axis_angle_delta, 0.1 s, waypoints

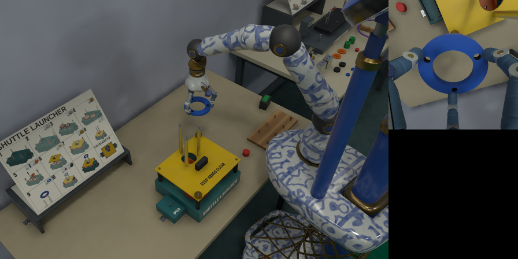R 493 233 1048, -1 0 -100, 67 74 -1, 96, tips 0 -57 147, 48 28 147, -49 27 146. Base. Camera -394 951 2022, 56 -44 -70, -62 -78 0

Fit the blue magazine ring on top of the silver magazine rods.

position: -5.8 7.6 3.6; rotation: 0.01 0.06 1.00 12.4; gripper: 8.2; thumb: -0.1 1.0 0.0; index: -1.5 -0.7 -0.1; middle: 1.6 -0.8 -0.1
base: 0.0 0.0 0.0
